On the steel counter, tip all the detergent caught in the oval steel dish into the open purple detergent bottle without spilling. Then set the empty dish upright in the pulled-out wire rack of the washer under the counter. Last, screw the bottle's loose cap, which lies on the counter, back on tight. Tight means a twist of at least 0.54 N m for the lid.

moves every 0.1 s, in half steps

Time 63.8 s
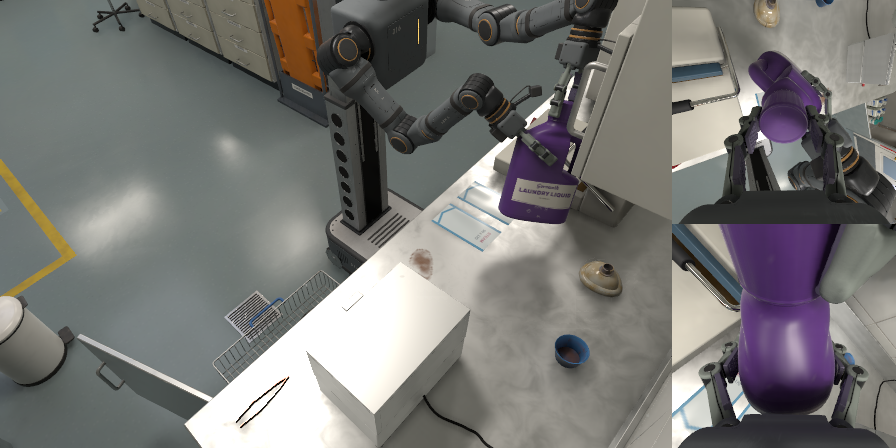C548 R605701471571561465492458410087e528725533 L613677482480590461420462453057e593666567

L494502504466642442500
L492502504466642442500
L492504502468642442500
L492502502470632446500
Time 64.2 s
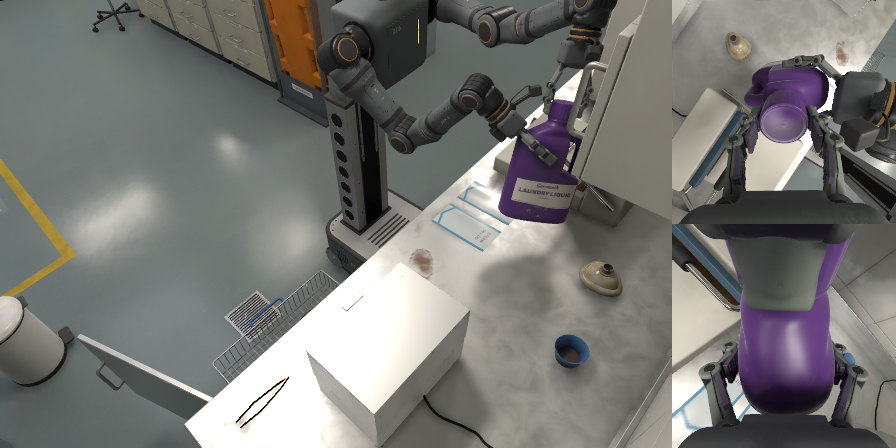C548 R605701471571561465492458410087e528725533 L613677482481590461402487518057e593667567

L492502502474618452500
L492502504478600462500
L492502504482584468500
L492504504486568476500
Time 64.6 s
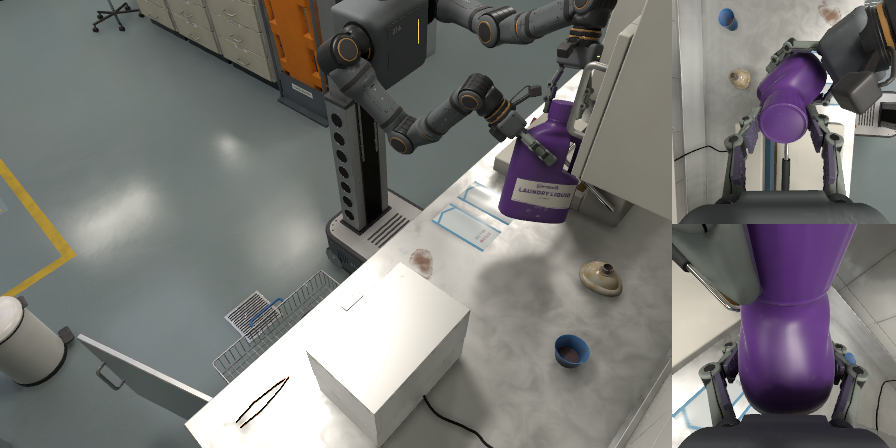C548 R605701471571561466492459409087e527725532 L613677482481590460431516570057e593668567

L492504504490556480500
L490504504492550484500
L490504504492546484500
L490502504492544486500
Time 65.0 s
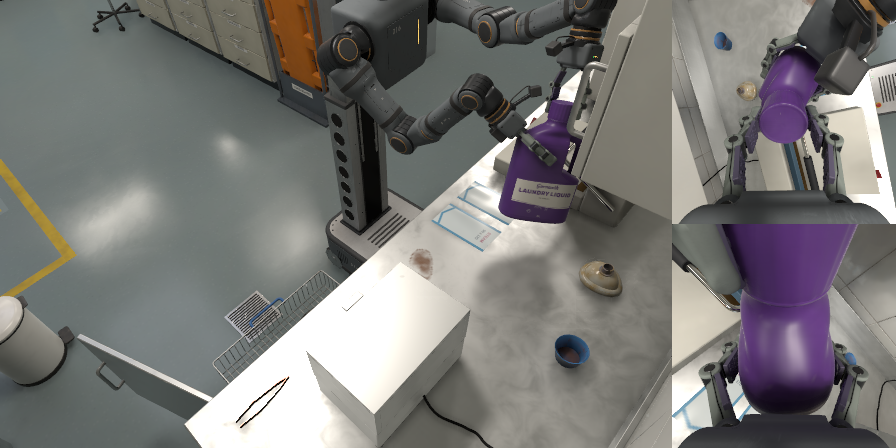C548 R605701471571561466491459409087e527725532 L613677482481590460453527584057e593668567

L492504504492544486500
L492504506492546486500
L492504506492546484500
L492504506492548484500
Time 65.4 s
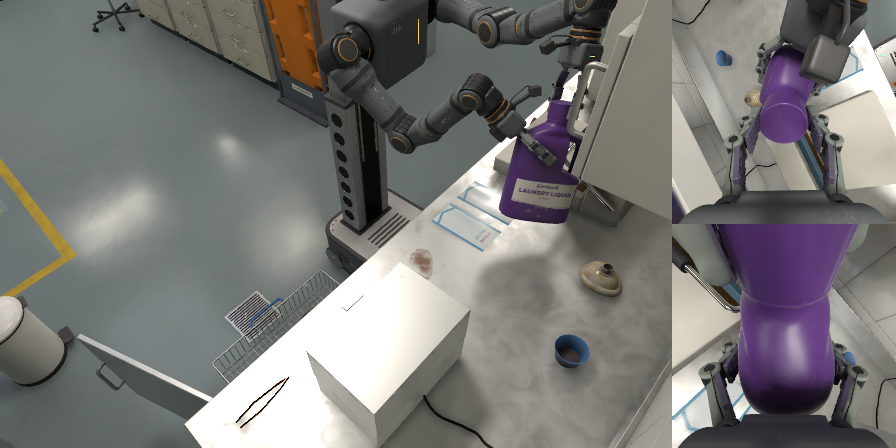C548 R605701471571560464490458410087e528726533 L613677482480589459473535590057e593668567

L492504504494546484500
L492504504494540486500
L494504506496532488500
R498496504500500500500 L498498506502492502500
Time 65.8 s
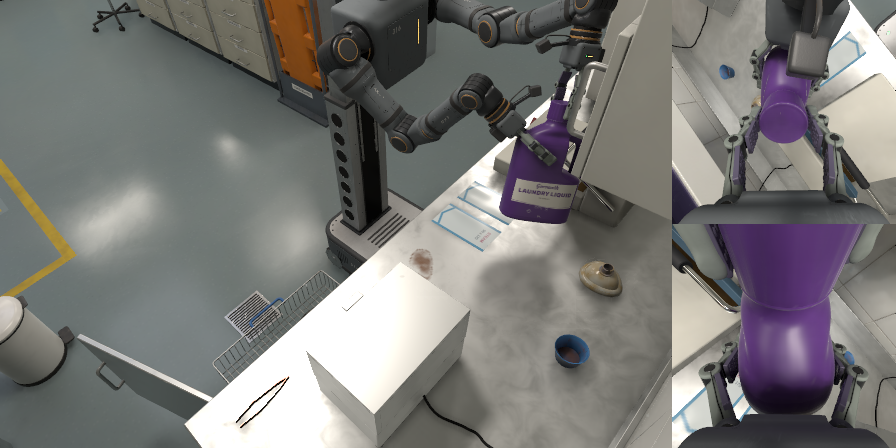C548 R605701471571560463489458410087e528726534 L613677482479589460489539591057e593667567

hold
hold
hold
R498496500 L498498502500492504500
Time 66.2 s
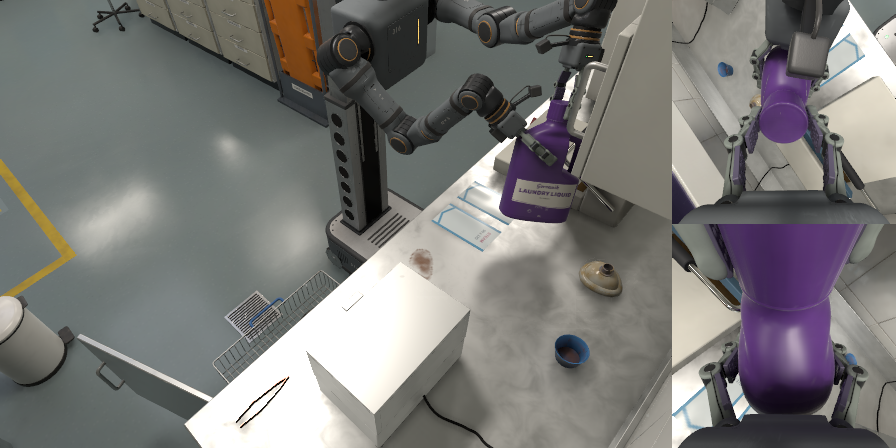C548 R605701471571561466492459409087e527725532 L613677482480589460486538592057e593667567

L500498504500492504528
hold
hold
hold
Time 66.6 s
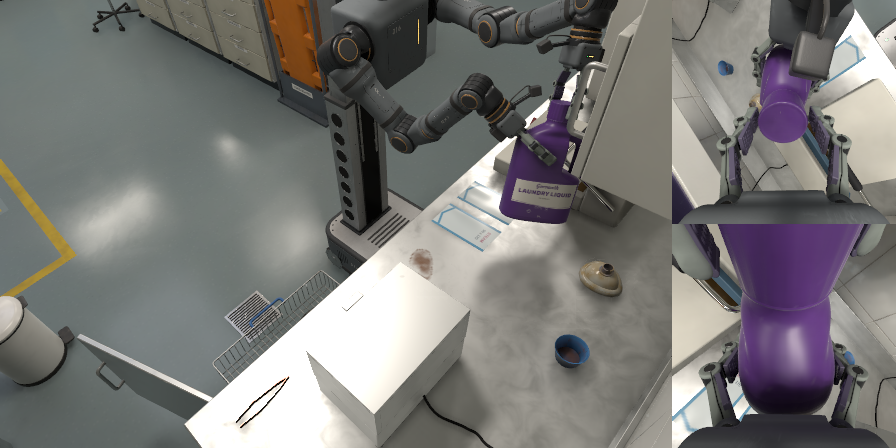C548 R605700471571560464489458410087e528726534 L613677482480589460483537591073e593667567

hold
hold
L498496506
L500488510
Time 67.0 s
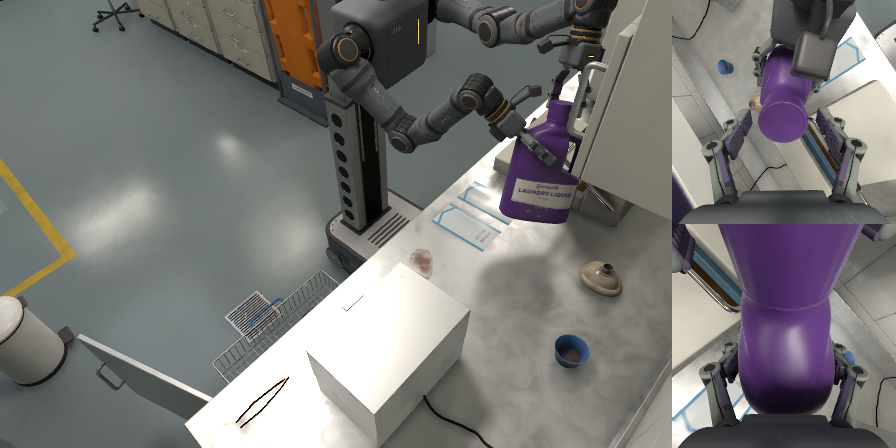C548 R605701471571560464489458410087e528726534 L613676482480589460482537591085e593668567

L504474516
L510456524498500500500
L520444530494498498504
L536436536488496498500
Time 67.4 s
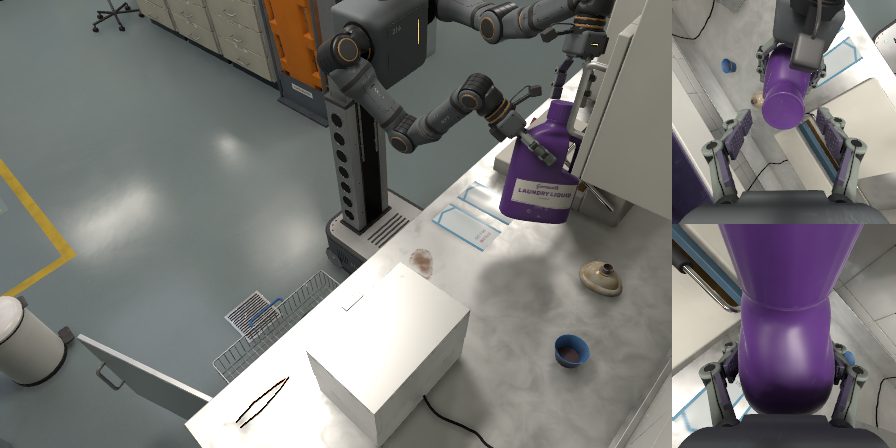C548 R605701471571560464489458410087e528726534 L615670485480589458482539590085e594665568

R496498500 L556438538482490496509
R492498494502502498500 L574444535474486494500
R486500482504504496500 L588452533468484492506
R474502466508508492500 L596458529464482490500
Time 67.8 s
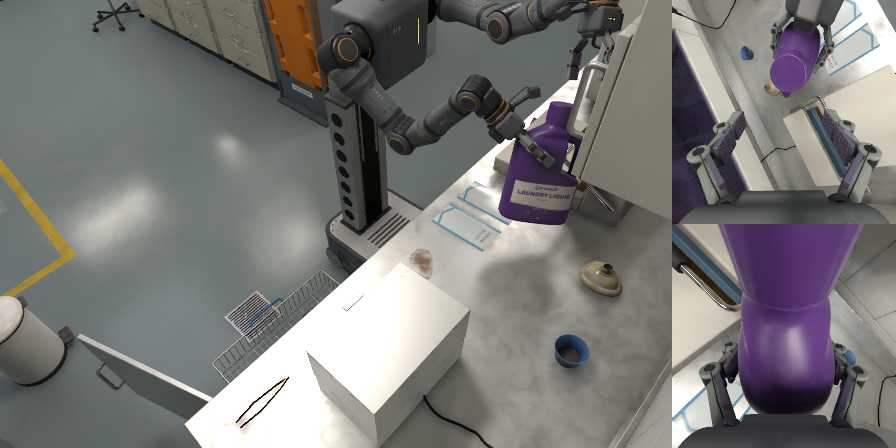C548 R604701469571560464488460409087e527726532 L627662490486582445477551583101e600668571

R462504446514512488500 L596462529462482490506
R447508426518518484500 L588466525464482492500
R437512413522520482500 L574472521470484492500
R431514405522522482500 L554478518478488494500
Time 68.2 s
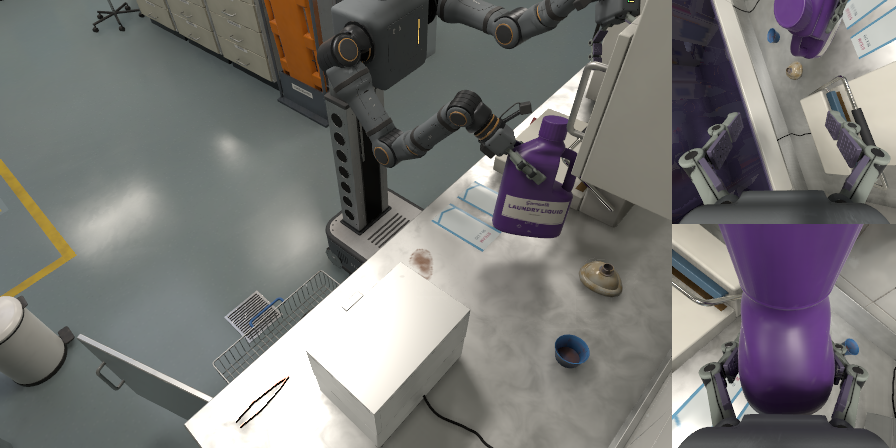C548 R596703458573557464477471407087e515727521 L641657493495571430473567570104e606674576

R427516399522522482500 L536484512486492496500
R425516399518520484500 L518492508492496498500
R425514397514516486500
R425512397510512490500
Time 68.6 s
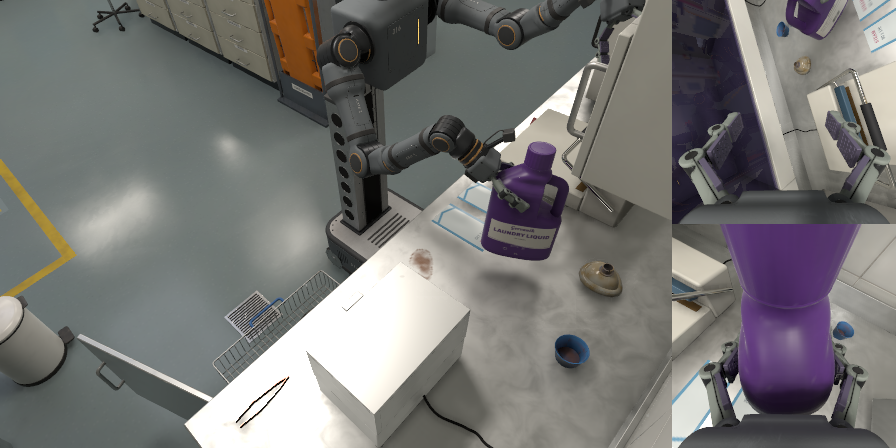C548 R585706442575555462466483408087e498725509 L644656494498568427472570566104e608676578

R425510397508510492500
R425508397506508494500
R425506399506508494500
R425508399506508496500
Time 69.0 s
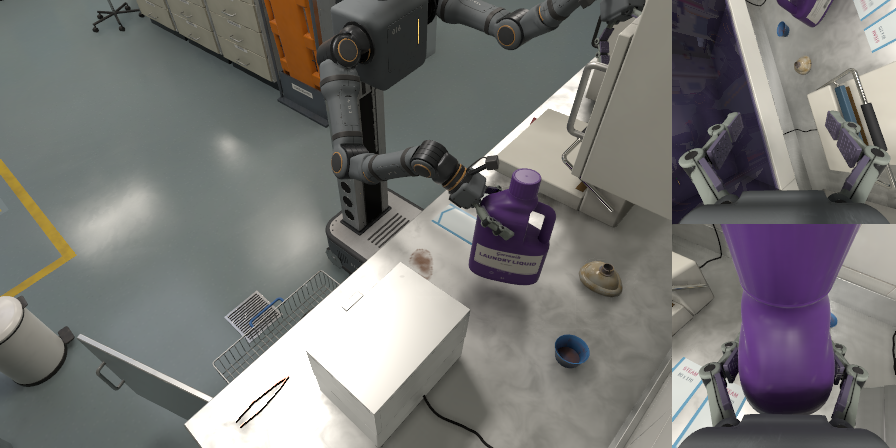C548 R576708427575554462462488408087e486719501 L644656494498568427472570566104e609676578

R427512401506510494500
R429520405506512494500
R437526413508512492500
R445528426508512492500
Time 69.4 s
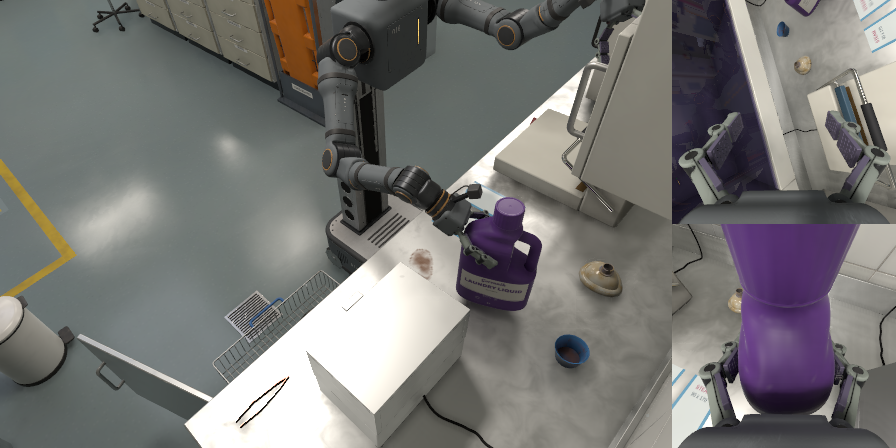C548 R565711412575553461458493410087e480713497 L644656494498568427472570566104e608676578

R458528444508510494500
R472522462506510494500
R482514478
R490508492502504498500
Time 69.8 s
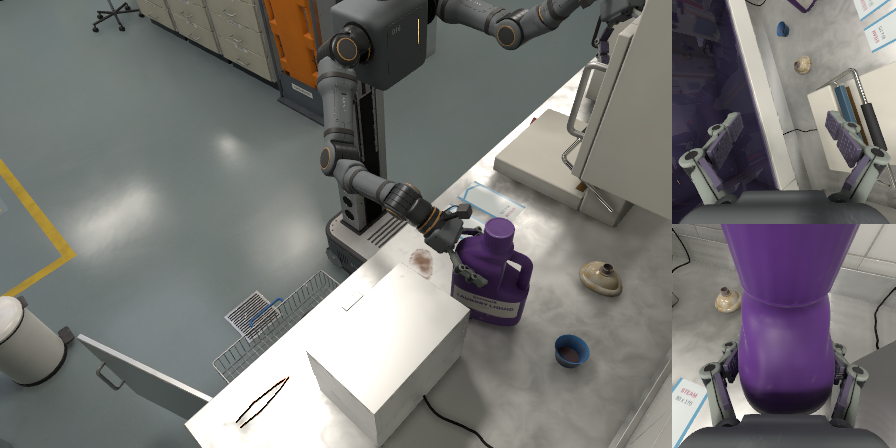C548 R559715403575552459453499412087e479711495 L644656494498568427472570566104e609676578

hold
R498498502
hold
hold
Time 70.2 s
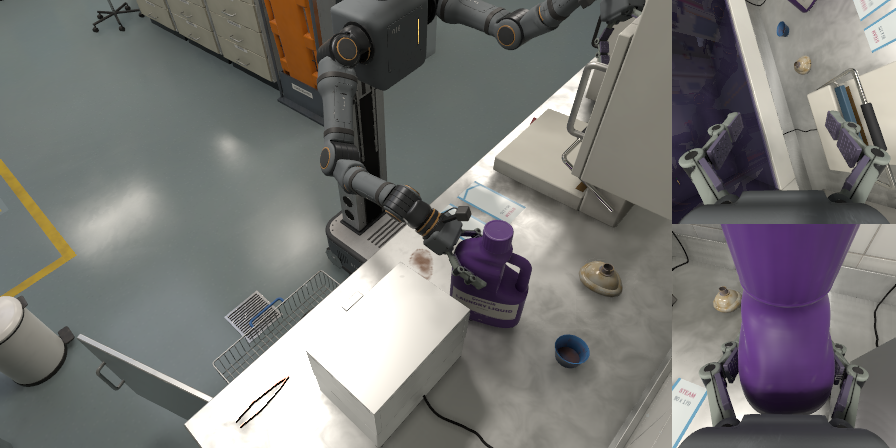C548 R559716403575552459452499412087e479711495 L644656494498568427472570566104e609676578

hold
hold
hold
R500494506 L500496504
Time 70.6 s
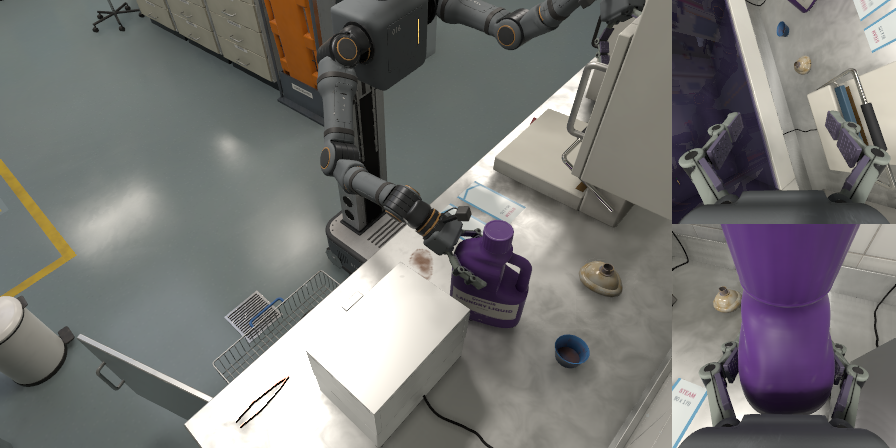C548 R559716403575552459452499412087e480711495 L644656494498568427472570566104e609676578

L502496504
hold
hold
hold
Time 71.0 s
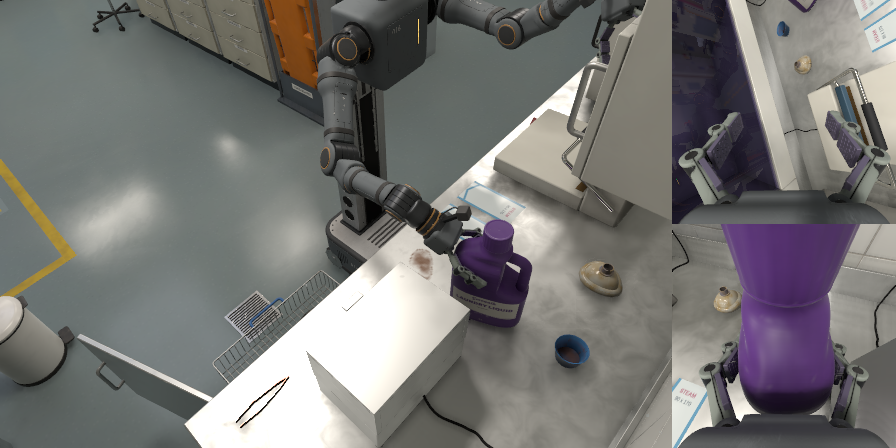C548 R559716403575552459452499412087e479711495 L644656493498568427472570566104e609676578

hold
hold
hold
hold
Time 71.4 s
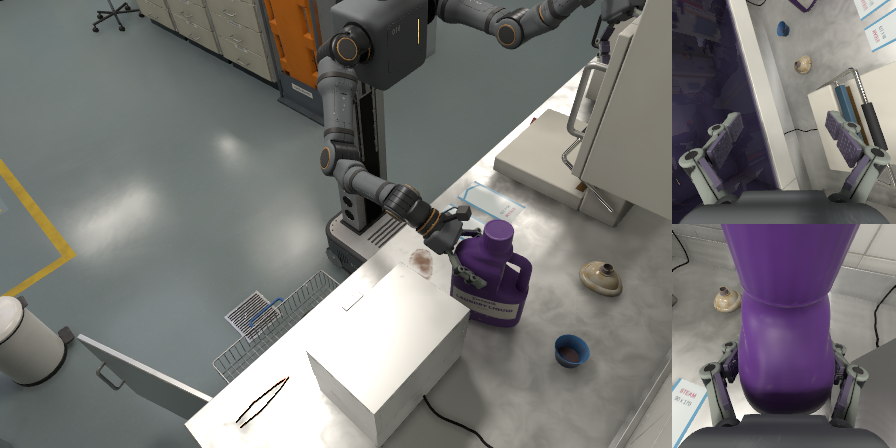C548 R559716403575552459452499412087e479711495 L644656493498568427472570566104e609676578

hold
hold
hold
R498498504
